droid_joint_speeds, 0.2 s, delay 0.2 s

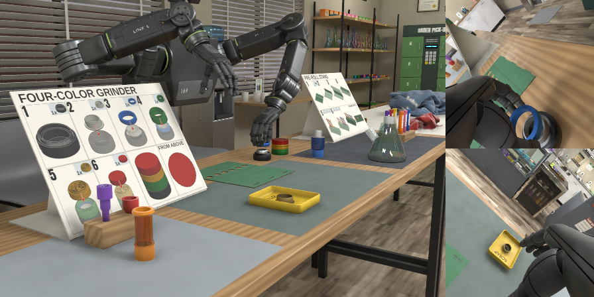R joints 65 82 -44 124 76 -81 39, 456 -340 247, 0 0 -100, 100 0 0, 81, tips 13 -10 103, 18 89 104, 3 89 105, -11 90 102, -24 88 86. L joints 116 24 -140 116 -28 20 106, 375 27 59, 0 0 -100, 26 97 0, 44, tips 13 -11 104, 18 -67 105, 3 -68 106, -11 -61 102, -23 -63 92. Torso joints 650. Base. Camera 1129 -1309 319, -55 81 -18, 83 56 0

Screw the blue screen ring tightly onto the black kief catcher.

[0.00, 0.00, 0.00, 0.00, 0.00, 0.00, 0.00, 0.00, 0.000, 0.000, 0.000, 0.000, 0.000, 0.000, 0.000, 0.000, 0.000, 0.000, 0.000, 0.000, 0.000, 0.000, 0.000, -0.06, -0.02, -0.01, -0.03, -0.01, -0.03, -0.02, 0.64, 0.000, 0.000, 0.000, 0.000, 0.000, 0.000, 0.000, 0.000, 0.000, 0.000, 0.000, 0.000, 0.000, 0.000, 0.000, 0.000, 0.000, 0.000, 0.00]
